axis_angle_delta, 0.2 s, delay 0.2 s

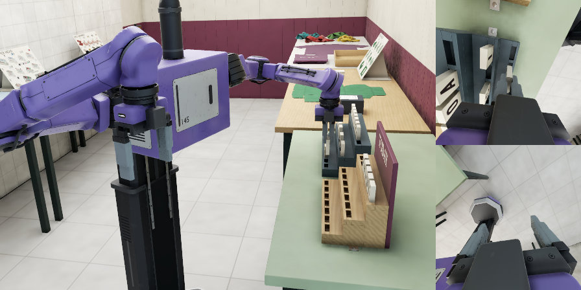R 327 -408 330, 0 0 -100, 0 -100 0, 94. L 341 460 114, 1 0 -100, -92 -40 -1, 11. Base. Camera 908 -958 648, -56 75 -34, 81 58 -4

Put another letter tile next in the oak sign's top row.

right position: 0.0 0.0 0.0
left position: 4.6 -4.6 6.8; rotation: 0.02 0.92 -0.39 0.4; gripper: 0.0
